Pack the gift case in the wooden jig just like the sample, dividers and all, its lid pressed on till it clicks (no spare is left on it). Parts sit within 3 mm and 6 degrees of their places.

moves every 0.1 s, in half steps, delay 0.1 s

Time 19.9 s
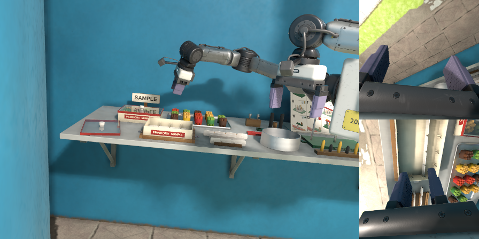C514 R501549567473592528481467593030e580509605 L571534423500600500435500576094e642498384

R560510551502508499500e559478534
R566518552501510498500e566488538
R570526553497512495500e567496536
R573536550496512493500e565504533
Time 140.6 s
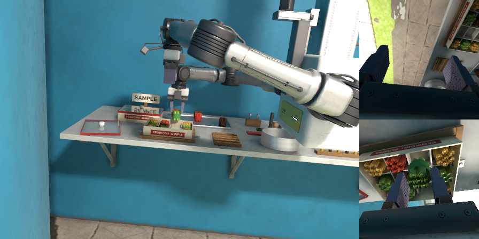C514 R502578591500600500600500495039e569535637 L493534518500600500504500600094e519498441

R500548500
R500550500
R500542500
R500530500
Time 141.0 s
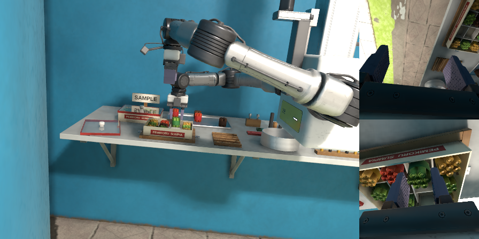C514 R502588591500600500600500495039e569539637 L493534518500600500504500600094e519498441

R500520500
R500516500
R500510500
hold
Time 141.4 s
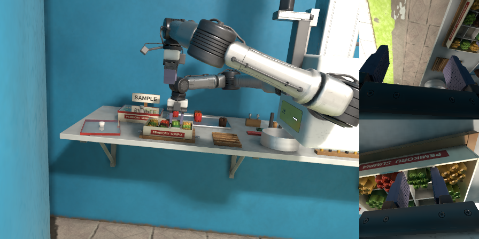C514 R502591591500600500600500495039e569540637 L493534518500600500504500600094e519498441

hold
R500500500500500500510
R500500500500500500503
R500498500
R500492500
R501482502
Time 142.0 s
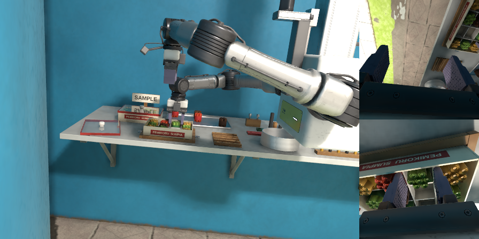C514 R502591591500600500600500495042e569540637 L493534518500600500504500600094e519498441

R512466510
R528456518
R555468534
R577488549
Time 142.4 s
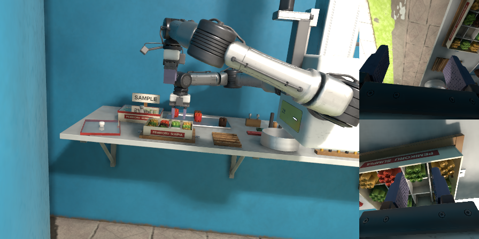C514 R507584595500600500600500495042e575537640 L493534518500600500504500600094e519498441

R590502557
R592504558
R590504557
R590502557
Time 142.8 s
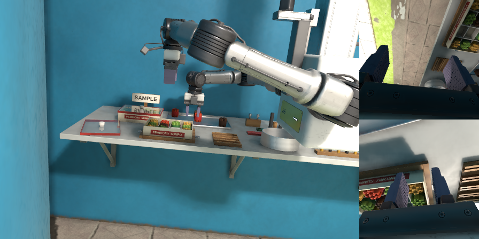C514 R526584606500600500600500495042e597533647 L493534518500600500504500600094e519498441

R591504560
R591504560
R590504557
R590502557e613470491
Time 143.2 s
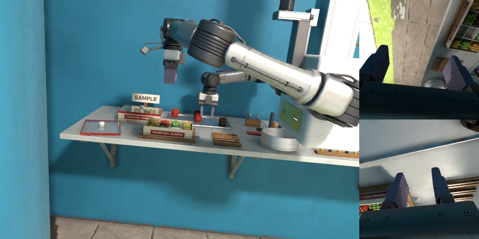C514 R545585618500600500600500495042e620526648 L493534518500600500504500600094e519498441

R588502557e604474484
R584502553e600476479
R565502542
R547504530
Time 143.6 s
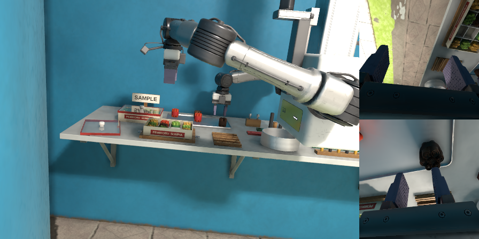C514 R561586629500600500600500495042e640521644 L493534518500600500504500600094e519499441

R523498515
hold
R498500499
hold
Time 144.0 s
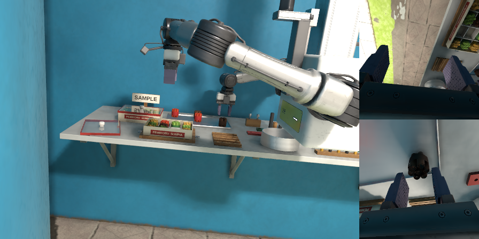C514 R564585631500600500600500495042e643519643 L493534518500600500504500600094e519498441

R500500500500502500509
hold
R500500500
hold
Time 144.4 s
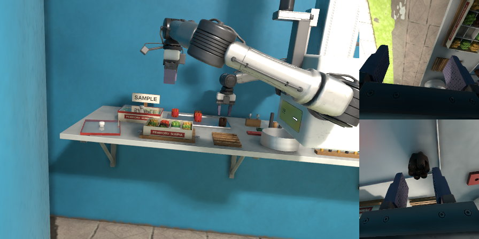C514 R564585631500600500600500495051e643519643 L493534518500600500504500600094e519498441

R500502500
R498512499
R498524501
R498530499
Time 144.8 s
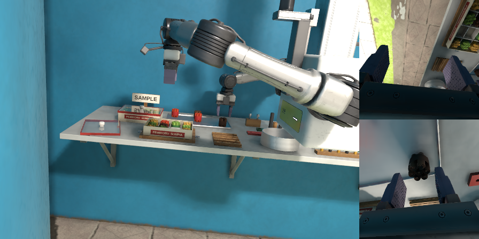C514 R564588631500600500600500495051e642520643 L493534518500600500504500600094e519498441

R500528500
R500516500
hold
R500500500
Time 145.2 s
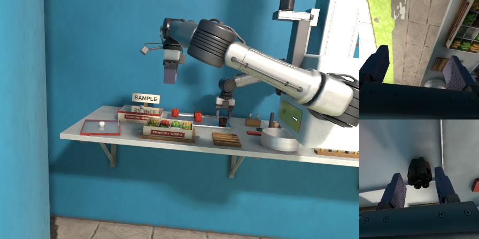C514 R564592631500600500600500495051e641520644 L493534518500600500504500600094e519498441

hold
R500500500500500500487
hold
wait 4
R500500500500500500496
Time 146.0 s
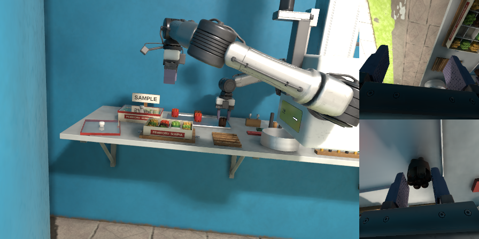C514 R564592631500600500600500495040e641520644 L493534518500600500504500600094e519498441

hold
R500496500
R500478500
R498456499
R493430496
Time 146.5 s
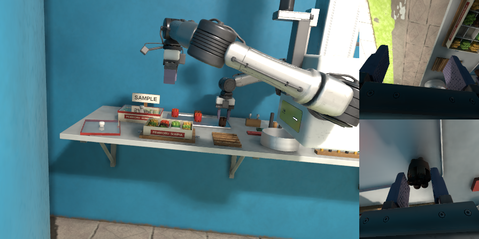C514 R564589631500600500600500495039e642519643 L493534518500600500504500600094e519498441

R483418487e498506501
R458440465e465516513
R433474443
R418496431
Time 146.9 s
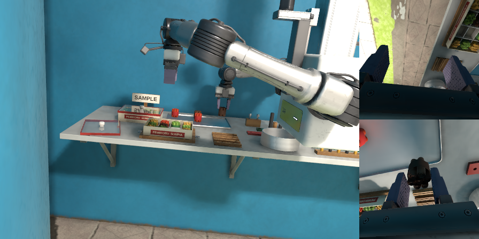C514 R558576626500600500600500495039e635522645 L493534518500600500504500600094e519499442

R415498428
R418502431
R418502431
R418502431
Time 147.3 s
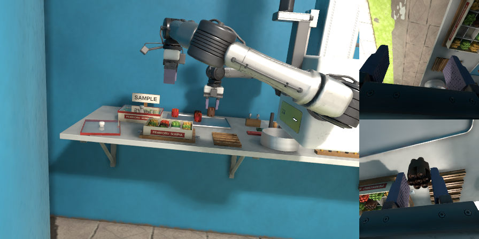C514 R541575612500600500600500495039e611528648 L493534518500600500504500600094e519499442

R419500429e384526490
R419500429e387520482
R418500431
R417502433
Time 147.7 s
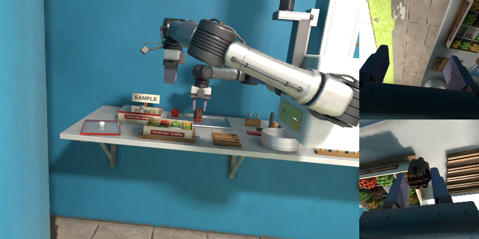C514 R524575597500600500600500495039e587533645 L493534518500600500504500600094e519499441

R418500431
R420500431
R425500437
R443508452
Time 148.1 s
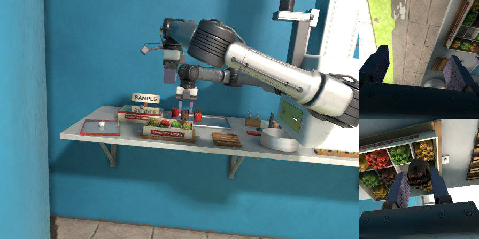C514 R507576583501600500600499495039e567537636 L493534518500600500504500600094e519499441

R465514471499500502500
R487512488
hold
hold
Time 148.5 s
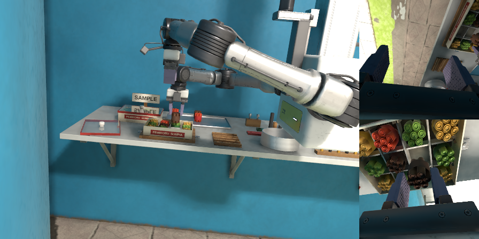C514 R501577578500600500600500495039e561539632 L493534518500600500504500600094e519499441

hold
R500516500
R500534500
R502548501
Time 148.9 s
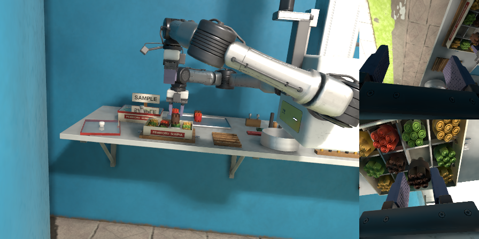C514 R501581578500600500600500495039e562540632 L493534518500600500504500600094e519499441

R500550500
R499542502e501510498
R500528500e499504498
R500520500
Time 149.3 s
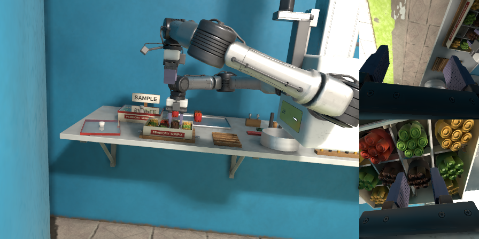C514 R501589578500600500600500495039e562542632 L493534518500600500504500600094e519498441

R500518500
hold
R500502500
hold
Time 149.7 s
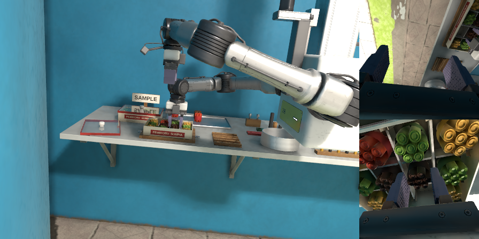C514 R501592578500600500600500495039e562543632 L493534518500600500504500600094e519498441

hold
R500500500500498500503
hold
R500496500
R500488500
R504474507
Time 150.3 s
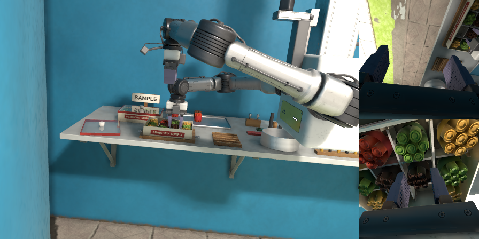C514 R501591578500600500600500495042e562543632 L493534518500600500504500600094e519498441

R508456521
R520458547
R532478576
R544498594
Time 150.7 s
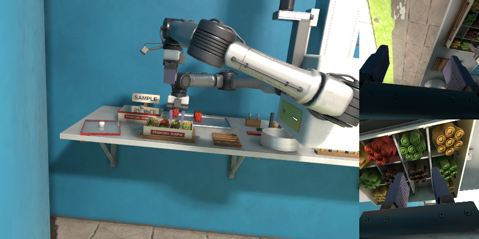C514 R504584584499600500600501495042e570539637 L493534518500600500504500600094e519498441

R546504601
R546504601
R543502602
R544504600
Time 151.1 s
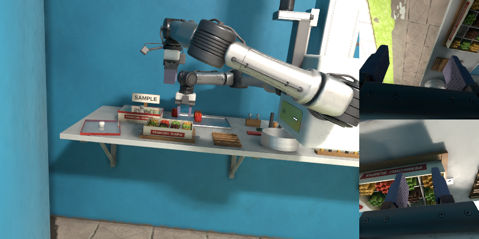C514 R513584605499600500600501496042e587536644 L493534518500600500504500600094e519498441

R544504600
R544504600
R544502600
R544502600
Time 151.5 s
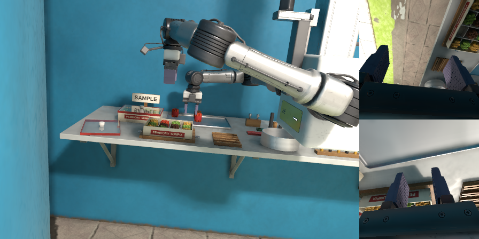C514 R522585625499600500600500496042e603532648 L493534518500600500504500600094e519498441

R544502600
R538502586
R528502562
R517502536
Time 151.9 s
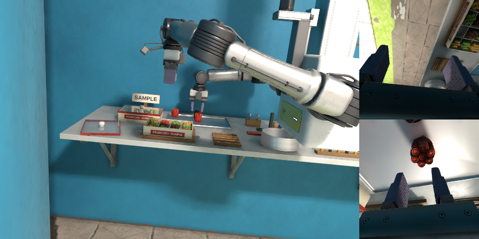C514 R531585644499600500600500495042e612528648 L493534518500600500504500600094e519498441

R506502516
R501500504
hold
hold
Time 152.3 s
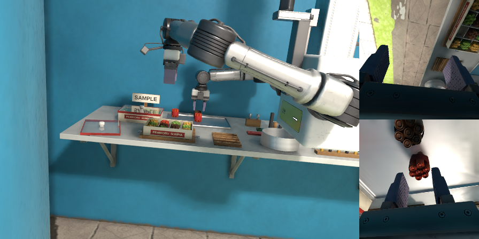C514 R532585648500600500600500496042e613528648 L493534518500600500504500600094e519498441

R501500498500502500510
hold
R500500500
hold
hold
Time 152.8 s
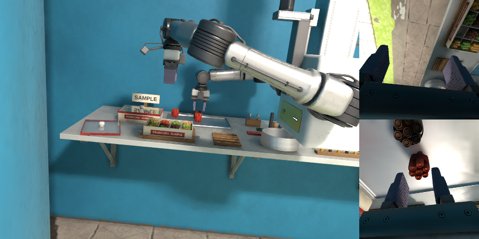C514 R532585648500600500600500495048e613528648 L493534518500600500504500600094e519498441

hold
R500506500
R499518498
R499528498
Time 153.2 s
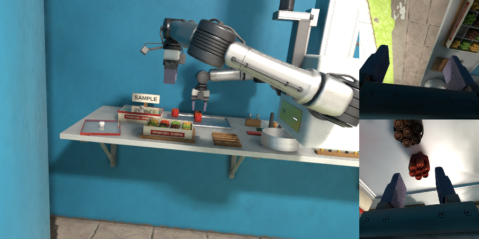C514 R532586648500600500600500495052e613528648 L493534518500600500504500600094e519498441

R500530500
R502522501
hold
R500502500
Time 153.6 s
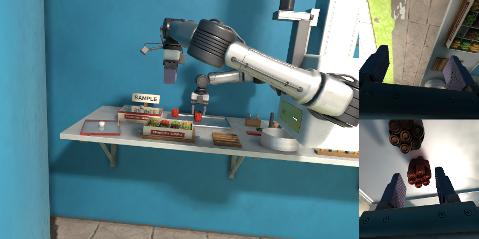C514 R532591647500600500600500495052e612528648 L493534518500600500504500600094e519498441

hold
hold
R500500500501500498486
hold
hold
